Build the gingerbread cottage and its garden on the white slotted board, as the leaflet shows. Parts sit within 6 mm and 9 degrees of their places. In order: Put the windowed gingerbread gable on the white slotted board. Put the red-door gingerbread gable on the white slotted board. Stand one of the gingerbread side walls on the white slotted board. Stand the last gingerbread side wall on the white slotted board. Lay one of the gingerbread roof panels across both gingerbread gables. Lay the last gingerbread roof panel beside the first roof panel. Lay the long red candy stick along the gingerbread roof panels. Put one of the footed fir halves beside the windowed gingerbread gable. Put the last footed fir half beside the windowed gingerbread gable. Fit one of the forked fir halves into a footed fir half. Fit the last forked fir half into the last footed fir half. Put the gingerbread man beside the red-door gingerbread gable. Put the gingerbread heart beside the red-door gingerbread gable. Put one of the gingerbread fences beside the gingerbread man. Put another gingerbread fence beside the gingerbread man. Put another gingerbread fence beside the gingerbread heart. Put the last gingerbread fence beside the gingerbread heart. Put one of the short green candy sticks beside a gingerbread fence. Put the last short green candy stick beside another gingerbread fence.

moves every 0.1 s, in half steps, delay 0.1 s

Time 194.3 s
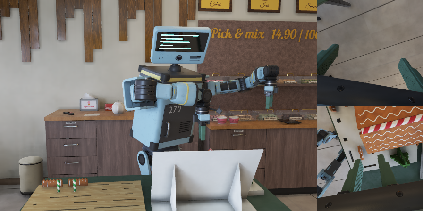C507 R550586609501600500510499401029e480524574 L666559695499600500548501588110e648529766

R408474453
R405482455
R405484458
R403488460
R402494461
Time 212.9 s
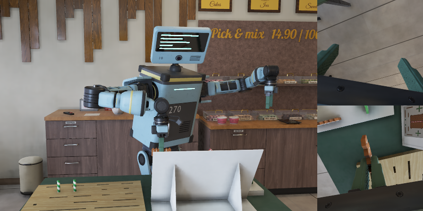C507 R508597588500600499510499401007e434533584 L666559695499600500548501588110e648529766

R566522578501502499500
R562526582e596502464
R557530583e605506469
R553534585e609516476
R549540586e614528486
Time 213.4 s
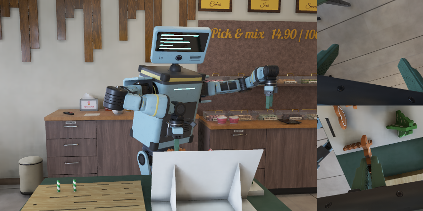C507 R526605611501600500510500400007e462535574 L666559695499600500548501588110e648529766

R543546586
R538556583
R528564567
R519566549
R509552527
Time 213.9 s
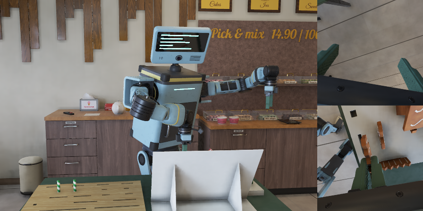C507 R536620632501600500510500400007e487548576 L666559695499600500548501588110e648529766

R503534509e514518506
R500516500
hold
R500500500
hold
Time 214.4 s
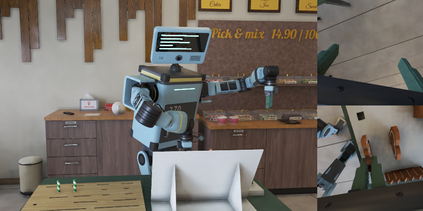C507 R537627634501600500510500400007e489551576 L666559695499600500548501588110e648529766

hold
R500502500
R500506500
R500510500
R500510500
R500510500
R500510500
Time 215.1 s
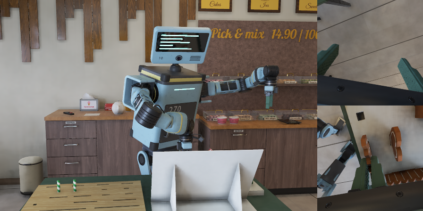C507 R537629634501600500509500400007e489553577 L666559695499600500548501588110e648529766

R500512500
R500512500
R500510500
R500510500
R499512499499500501509
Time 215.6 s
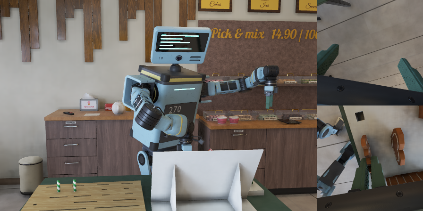C507 R537632634501600500510500400007e489554577 L666559695499600500548501588110e648529766

hold
R500502500
hold
hold
hold
R500488500
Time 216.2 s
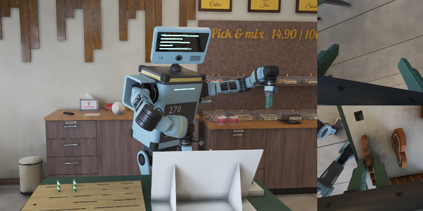C507 R537633634501600499510499400016e489555577 L666559695499600500548501588110e648529766

R500472500
R500456497
R499448493
R494456467e468458489
R487470440e441458487
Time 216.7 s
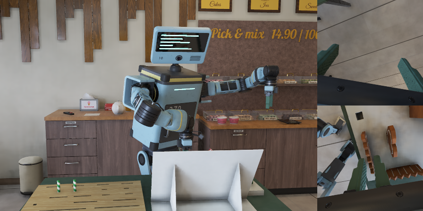C507 R536622631501600499510499400016e486548575 L666559695499600500548501588110e648529766

R479478417e417462488
R470484405500500500517e404466492
R466484400
R460484400500500500500
R454486406
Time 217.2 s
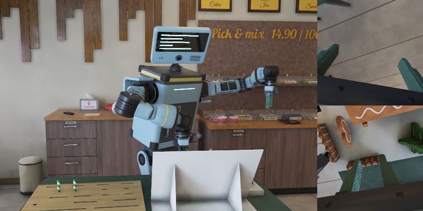C507 R528617605501600500510499400033e460539575 L666559695499600500548501588110e648529766

R450490407
R444492410500498500500
R438492412e422486528
R434492419
R428492425
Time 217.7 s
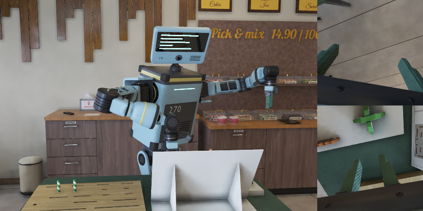C507 R512614581501600500510500401033e437536582 L666559695499600500548501588110e648529766

R421492429
R414494433
R409496443499498501500
R405496450
R403496457
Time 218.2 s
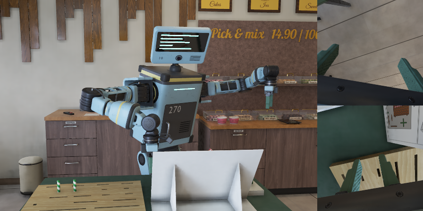C507 R488613563501600499511499401033e419537594 L666559695499600500548501588110e648529766

R400498465
R397500474
R396500481e449508557
R394500490e455512560
R393502497500498500500e459508561
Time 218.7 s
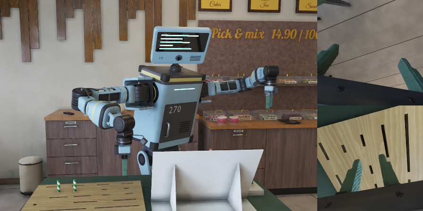C507 R459612556501600499511499401033e405538610 L666559695499600500548501588110e648529766

R394504505e462506564
R394506510e467506561
R396504516e470506564
R396506522e473504564
R397510529e477502563
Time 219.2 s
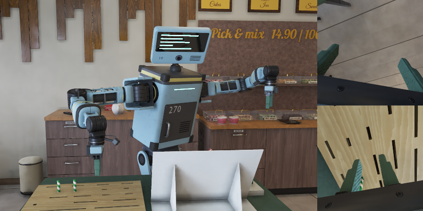C507 R430614560501600499512499401033e396540628 L666559695499600500548501588110e648529766

R402512533e480500560
R410516536e485502556
R426518532e489502546
R454522522e495502524
R479520509e498504507
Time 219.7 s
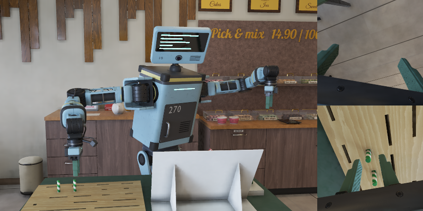C507 R408618568501600499512499401033e392540641 L666559695499600500548501588110e648529766

R494514503
R499506501
hold
hold
R500510500
R499524499
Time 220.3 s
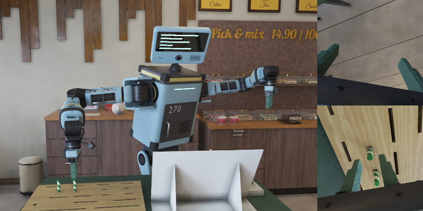C507 R407620568501600499512499401033e392541641 L666559695499600500548501588110e648529766

R499536499
R500540500
R500532500
R500518500e501510499
R500508500
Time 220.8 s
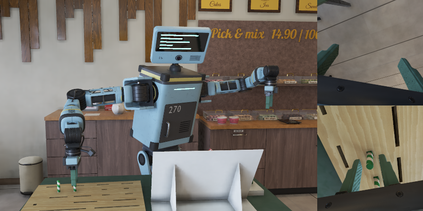C507 R407629568501600499512499401033e393542638 L666559695499600500548501588110e648529766

hold
hold
R500500500500498500477
hold
hold
hold
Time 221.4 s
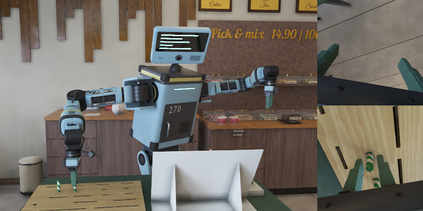C507 R407630568501600499513499401013e393543638 L666559695499600500548501588110e648529766

hold
hold
R500488500
R500474500
R500458500
R506446500e497492514
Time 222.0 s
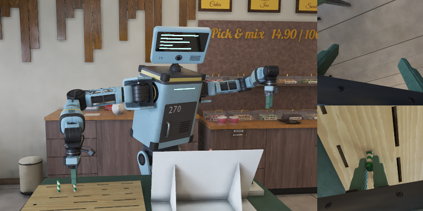C507 R407626568501600499513499401012e392541640 L666559695499600500548501588110e648529766

R523438501e497490511
R544436497e499488501
R564434497e500488494
R581434500e503490486
R588438505501502501500e505492479
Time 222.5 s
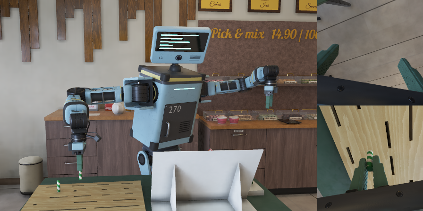C507 R418608568501600499513499401012e392538640 L666559695499600500548501588110e648529766

R590440505e505494473
R593444508e508496465
R593450511e511498459
R596452514e515498452
R599454516e520498445
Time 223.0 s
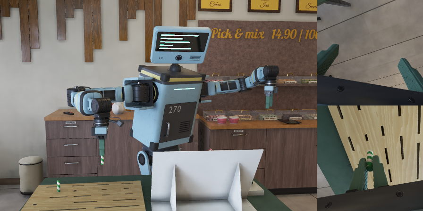C507 R444593570500600499512499401012e395537630 L666559695499600500548501588110e648529766

R600460518
R600462521
R598468525501502499500
R601470528
R601476531
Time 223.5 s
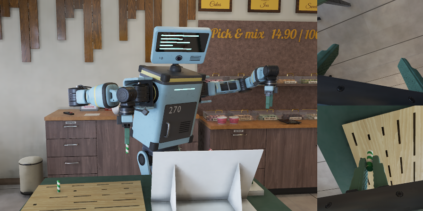C507 R471582577500600499511499401012e404535611 L666559695499600500548501588110e648529766

R604480534
R602484535
R601488539
R599494541e587484428
R601498545
